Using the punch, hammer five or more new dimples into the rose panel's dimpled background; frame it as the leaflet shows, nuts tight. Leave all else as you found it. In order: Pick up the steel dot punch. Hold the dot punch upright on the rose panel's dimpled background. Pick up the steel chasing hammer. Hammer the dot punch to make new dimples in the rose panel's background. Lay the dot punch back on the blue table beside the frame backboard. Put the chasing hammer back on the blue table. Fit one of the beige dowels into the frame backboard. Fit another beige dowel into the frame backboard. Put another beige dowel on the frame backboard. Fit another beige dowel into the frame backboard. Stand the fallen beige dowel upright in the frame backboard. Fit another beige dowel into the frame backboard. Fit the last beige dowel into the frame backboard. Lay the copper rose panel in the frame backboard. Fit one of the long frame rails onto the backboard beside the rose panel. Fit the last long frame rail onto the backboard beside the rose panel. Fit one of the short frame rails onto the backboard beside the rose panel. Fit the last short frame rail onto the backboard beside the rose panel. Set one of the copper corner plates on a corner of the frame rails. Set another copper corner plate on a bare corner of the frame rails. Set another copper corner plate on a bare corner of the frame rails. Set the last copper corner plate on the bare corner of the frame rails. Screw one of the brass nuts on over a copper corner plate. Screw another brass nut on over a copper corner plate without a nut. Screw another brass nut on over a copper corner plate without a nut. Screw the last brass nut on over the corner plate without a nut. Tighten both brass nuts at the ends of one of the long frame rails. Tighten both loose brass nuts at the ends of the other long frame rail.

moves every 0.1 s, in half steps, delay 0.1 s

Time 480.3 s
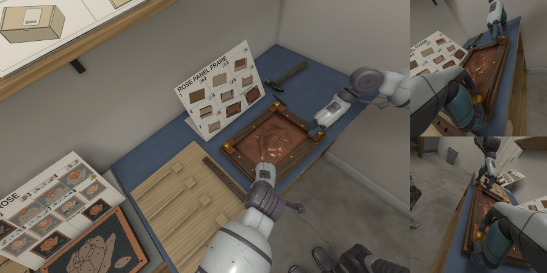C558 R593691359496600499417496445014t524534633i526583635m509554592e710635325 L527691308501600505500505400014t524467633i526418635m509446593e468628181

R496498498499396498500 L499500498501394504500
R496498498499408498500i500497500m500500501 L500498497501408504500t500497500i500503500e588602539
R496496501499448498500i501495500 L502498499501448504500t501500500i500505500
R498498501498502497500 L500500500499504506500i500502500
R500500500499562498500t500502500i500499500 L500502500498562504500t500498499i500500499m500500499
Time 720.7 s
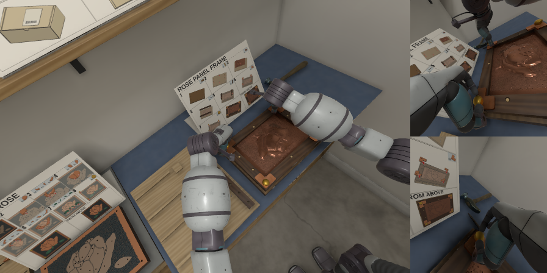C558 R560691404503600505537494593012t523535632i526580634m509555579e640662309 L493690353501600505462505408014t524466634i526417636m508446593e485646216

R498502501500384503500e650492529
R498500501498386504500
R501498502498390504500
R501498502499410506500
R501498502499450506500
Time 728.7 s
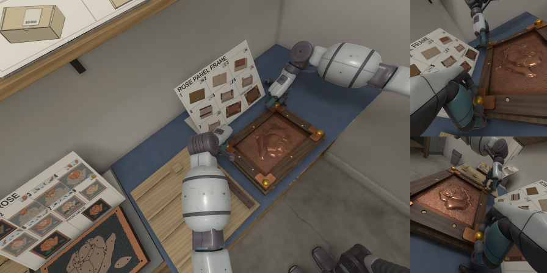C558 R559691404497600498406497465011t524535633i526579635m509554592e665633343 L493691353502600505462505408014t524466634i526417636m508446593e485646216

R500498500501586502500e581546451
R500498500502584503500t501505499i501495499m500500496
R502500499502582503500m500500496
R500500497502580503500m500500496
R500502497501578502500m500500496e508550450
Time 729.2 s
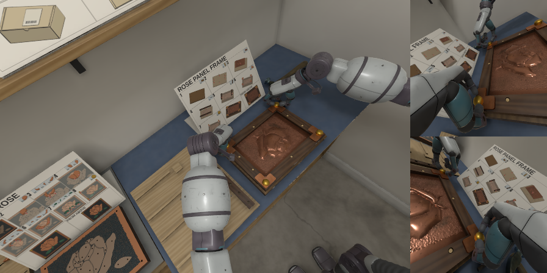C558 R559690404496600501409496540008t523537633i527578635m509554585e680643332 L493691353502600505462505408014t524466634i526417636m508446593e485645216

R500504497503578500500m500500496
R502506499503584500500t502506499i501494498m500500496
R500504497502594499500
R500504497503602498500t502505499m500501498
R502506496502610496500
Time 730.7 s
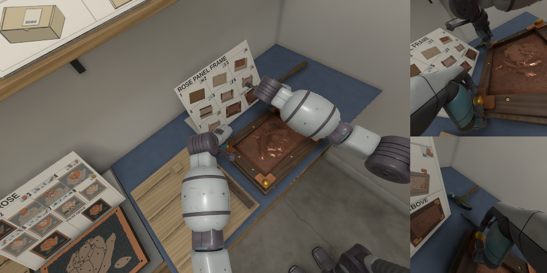C558 R560691403504600504565494576011t523536633i527580635m509556579e630660309 L493691353502600505462505408014t524466634i526417636m508446593e485646216

R500498503501384502500t500497500i500501500e654518514
R500500503500384503500i500501499
R500500503500384503500t500499500
R498498501499388506500e633464546
R498496501499394506500
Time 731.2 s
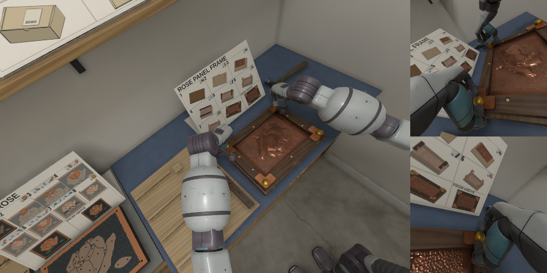C558 R559691404501600505465495593015t523534633i527581634m509556579e666658317 L493691353502600505462505408014t524466634i526417636m508446593e485646216

R502496503499430506500m500500501
R502496503499472506500
Ri500500501m500499505
hold
Rt501500500m500499506
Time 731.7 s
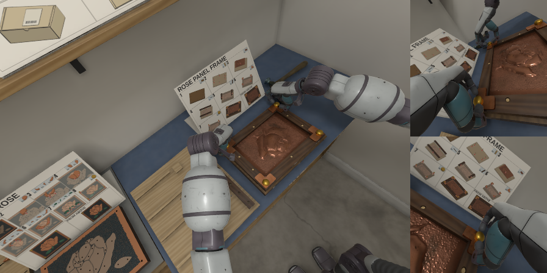C558 R559691404498600505437495578014t523534633i527582635m509555583e675653322 L493691353502600505462505408014t524466634i526417636m508446593e485646216

R500500500498500501500i499501500m500500506
Rt501503500i499498500m500500509 Lt500498500i500503500
R501500502t501505500i500496500 L500502500t500495500i501505500
R500500503500506500500 L500502500500506500500i501505500
R501500502500520500500t500498500i500500501 L500502500500520500500t500501500i501505500
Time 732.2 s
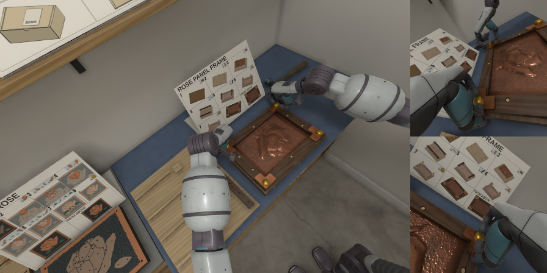C558 R560691405497600504439495579010t524536633i526579635m509554593e675653322 L493691353502600505460505408010t524464634i527421636m508446593e485645216

R500502500500534500500t500502499i500497499m500500499 L501502502500534500500t500500499i500502499m500500499
R500504500500540500500t501507497i501493497m500499496 L501502502499540498500t500495497i500506497m500500497
R499502498500540500500t501512495i502488494 L498502501499540498500t501489495i502509495m500501496
R500500497500540497500m500500496 L498500501500540500500t501488495i502510495m500500496
R500502497500540497500t502512496m500500496 L501502502500540500500t500487495i502511495m500500496
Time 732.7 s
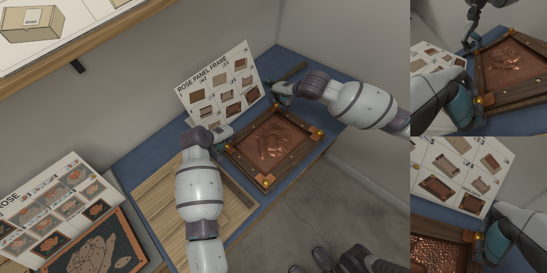C558 R560691405498600505469495595008t523537633i526578635m509554589e666659316 L493691353503600505431506428009t526464633i527423635m508446589e483641224

R499502498500540497500m500500496 L501502502497540500500m500500496
R499502498502540499500m500500496e455510486 L501502502497540500500m500500496
R499504498502540499500t505512495i502489496m500500496 L503502500498540501500i502512495m500500496
R498504497499542498500 L503504500500540500500
R496504498499542498500m500500496 L503504500499540498500m500500496
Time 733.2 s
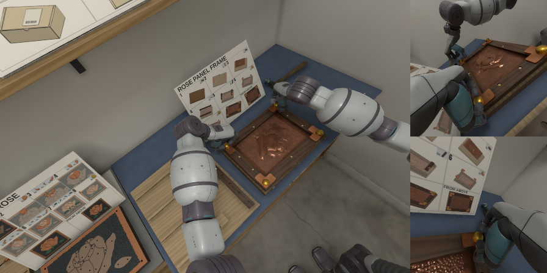C558 R561690404499600505506495600007t521537633i527577634m509554583e654662312 L493690353504600503409505458008t526463633i526423635m508446583e483636236

R496504498500540497500 L503504500497540500500
R496506498500540497500 L503504500498540501500
R496506498500536497500t504507497i501494497m500501500 L503504500498534501500t499493498i501507497
R497506500500522497500t500501500i500499499m500500501 L501504502498522501500t499499500i500501500m500500501
R497506500499500498500t500499501i500500499e502498506 L501506502498500501500t499500500i500499500
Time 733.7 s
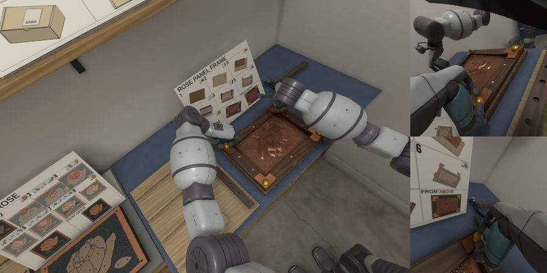C558 R560690404501600505536495593008t520538632i527578635m509554580e642662309 L494690353505600501401505487009t526464633i526423635m508446580e485631246

R498506501499472498500i500501500e538498512 L500506503498472501500t500501499
R498504501500452500500t500498500 L498504501500450500500t500501499i500498500
R500500503500442500500t500498500i500501501 L497500500500442500500t500501500i500498500
R501498502500450500500t500496500i499503500 L499498498502450499500t500504500i500496500
R501500502501472502500t500497500 L500498500503472500500i499497500
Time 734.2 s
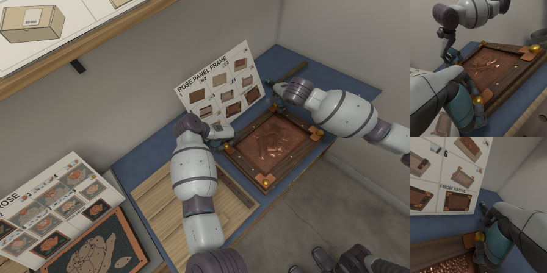C558 R560690404501600505499495600012t521535633i526580635m509554581e656661313 L493691353505600502413505451013t526466633i526420635m508446581e483637234

R500502500 Lt499502500i499497500m500500503
Rt502500500i500501500m500500505 Lt499499500m500500507
Rt503501500m500500508 Lm500500508
Rm500500508 Lt499498500m500500507
Rm500501506 Lm500500505
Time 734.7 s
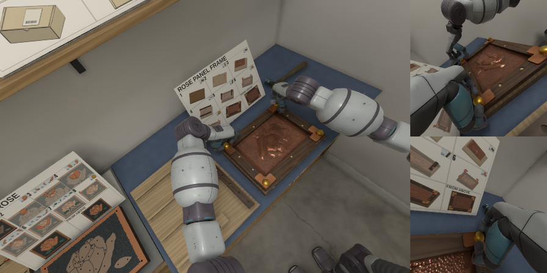C558 R560691404500600505495495600014t523533633i526582635m509554588e658661313 L493691353504600503415505448015t525467633i526417635m508446589e483638232

Rm500501504 L499502498
Rt501500500
Rm500500502
hold
hold
Rt500503500i500498500 Lt500498500i501503500m500499501
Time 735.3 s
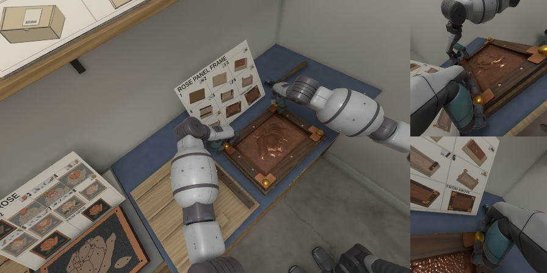C558 R560691404500600505495495600014t524533633i526582635m509554593e658661313 L493691353504600503415505448014t524466633i526417635m508446592e483638232

Rt500505500i500496500 Lt500496500i501505500
Ri500496501 Li501505500
Rt500498500i500496501 Lt500502500i500505500
R501502502t501503498i501496498m500500499 Lt500500499i500502499
Rt501510496i502490495m500500496 Lt500493497i501508496m500500497
R500502500t502517493i503486492 Lt501488495i502511494m500501496
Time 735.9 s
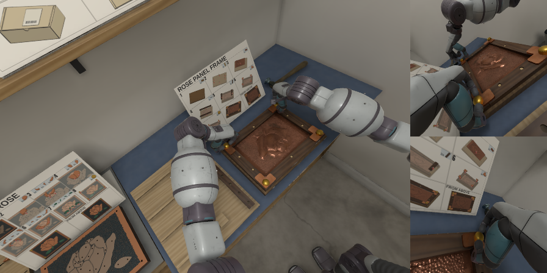C558 R560691404500600505495495600010t525536633i526578635m509554592e658661313 L493691353504600503415505448011t524465633i526422635m508445593e483638232

Rm500500496 Lt501492497i502507496
R500502500500504500500t502518493i503485493m500500496 L500502500500504500500t501493498i502508497m500500496
R500502500500516500500i503484493m500500496 L500500500500516500500t501492498m500500496
R500502500500528500500m500500496 L502502499500528500500t500491497i501510496m500500496
R497502500500532500500t502517492m500500496e462502496 L502502499500532500500m500500496
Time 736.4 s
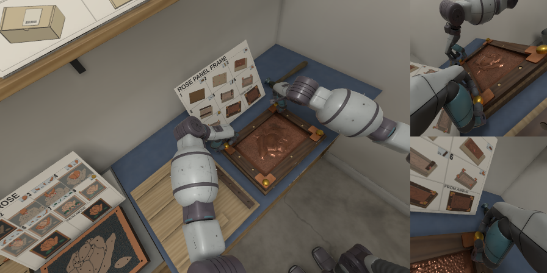C558 R560690404500600505503495600008t524537633i527577635m509555586e654662311 L493691353504600503411505455009t525463633i527422635m509446586e484636236

R499502498499532498500 L502502499498530501500t501489496i502513495m500500496
R500502500499530498500i501486493m500500496 L503502500498530501500t501487495i503514493m500500496
R499502498500532500500 L501502502499532498500t501485494i503515492m500500496
R500502497500532500500t505515493m500501497 L503504500499532498500t500484493i503516492m500499497
R502502499499528498500t506515493i502486493 L502504499498528501500
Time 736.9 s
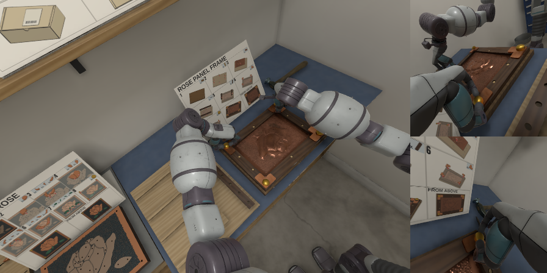C558 R560690404501600505532495595008t521538633i526578635m509555580e643662310 L493691353506600501402506482008t527463633i527423635m509446580e485632245

L502504499498516501500m500499499
Lt499485494i503515493
hold
hold
Rt504509496i502491496 Lt499491496i501509496
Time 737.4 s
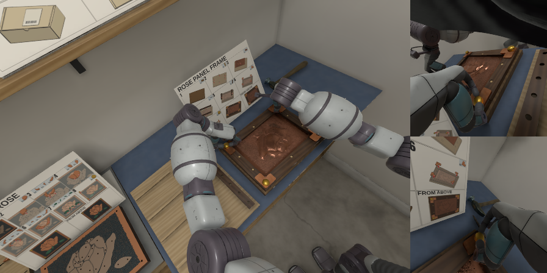C558 R560690404502600505540495592009t521538633i526578635m509556579e641662310 L494690353505600500400505492009t527463633i528423635m509445579e486630248

Rt500502499i500498499 Lt500498499i500502499
R504504499t500499500i500501500 Lt500501500i499500500
Li500499500
R501502502500502500500t500498500i500502500 Lt500501500i500498500
Lt500502500i500498500
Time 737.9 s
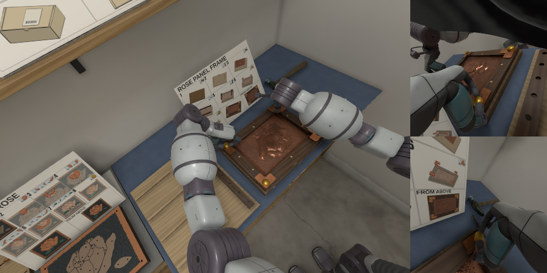C558 R560691403502600505540495591010t521537633i526579635m509556579e641662309 L494691353505600500400505492011t527464633i527422635m509445579e486631248

Rt500495501i499504500 Lt500505501i499495500
R500502500t501494501i499505500m500499506 Lt499507502i498492500m500501506
Rt502495500m500500507 Lt499503500i499495500m500500507
Rt503499500m500500507 Lt498499499m500500507
R500490500t502501500m500500507 L500490500m500500507
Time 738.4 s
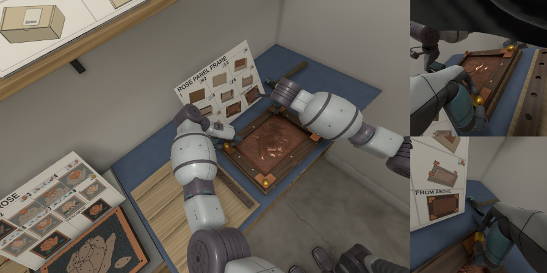C558 R560691404502600505541495591019t523530633i525584635m509555585e640662309 L494691353505600500400505492020t526470634i526415635m509445585e486630248

R500464500t501502500m500499506 L500464500m500501506
R504438499500496500500t500498500i499504500m500499505 L498438497500496500500t499503500i499497500m500501505
R518426497500488500500t500494500i499507500e524488522 L496426488500486500500t500507500i499494500m500500503e469486468
R538430494499476498500t499490504i498510504 L490430473500472500500t499510504i498491504
R564436493497458500500t498489510i497509509 L485442456498454501500t497510509i498492507
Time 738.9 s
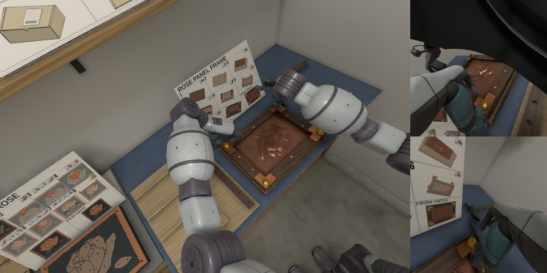C558 R563677404502600505535495593024t524527634i525590635m509554592e646660313 L493677351504600501401504485024t524473633i525411635m508446592e480628241

R582446490496444501500t496490514i498507512 L480454443498442501500t496510514i497490514
R591450488496438501500t498491514i498507513 L478458439500436500500t498508514i498494513
R591452488497436500500t500495509e645476513 L478458439500434500500
R591456488497436500500i500503504 L478464439499434498500i500498503
R592458490496436501500t500498501i500501501 L477468442499436498500t501501501
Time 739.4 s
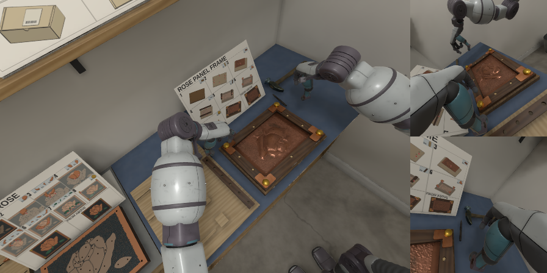C558 R585663401501600504482497598045t521513652i521602652m509554592e682656316 L487664336502600501425502434044t521486651i522399652m508446593e471631209

R593460492494436502500t500500499 L477468442498436501500t501500500
R595462490494436502500t500500499 L479468441498436501500t500501500
R591466488496436501500 L478470439498436501500
R573474491496448501500 L478472439498436501500
R539486499496472501500 L477472442498436501500
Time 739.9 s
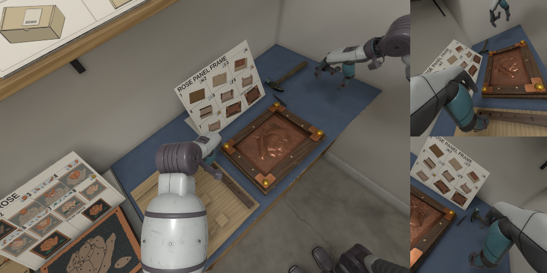C558 R609653397501600501430500572045t521513651i521603653m509554592e714641316 L481655320500600501476501403045t522487652i522397653m508446593e467627183

Rt500499501 L480478453498446501500
L488490477500470500500
hold
R501502502500500500500 L501502502
hold
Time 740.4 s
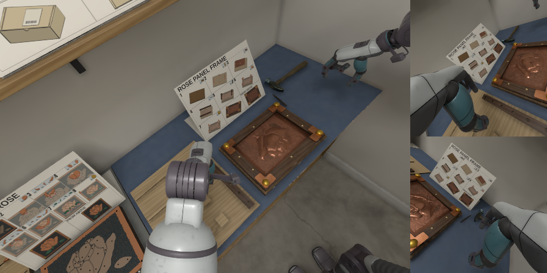C558 R611652397500600500425501566046t521512652i521603653m509554592e715639317 L478652312500600501507501400045t522487652i522397653m508446593e467626176

hold
hold
hold
hold
R500500500
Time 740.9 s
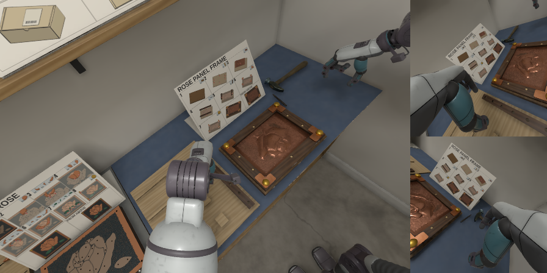C558 R611652397500600500425500566046t521512652i521603653m509554592e716639317 L478651312499600501507501400045t522487652i522397653m508446593e467626176

hold
hold
hold
hold
hold
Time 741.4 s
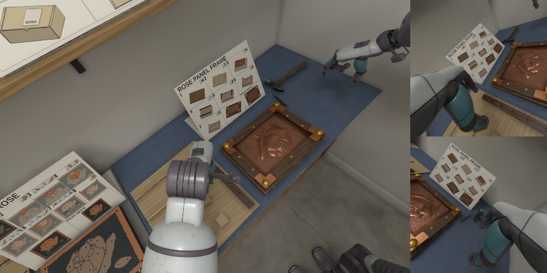C558 R611652397500600500425500566046t521512652i521603653m509554592e716639317 L478651312499600501507501400045t522487652i522397653m508446593e467626176

hold
hold
hold
hold
hold
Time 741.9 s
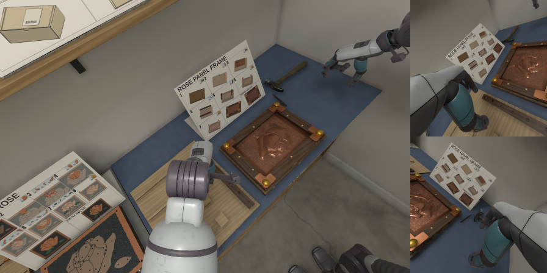C558 R611652397500600500425500566046t521512652i521603653m509554592e716639317 L478651312499600501507501400045t522487652i522397653m508446593e467626176

done
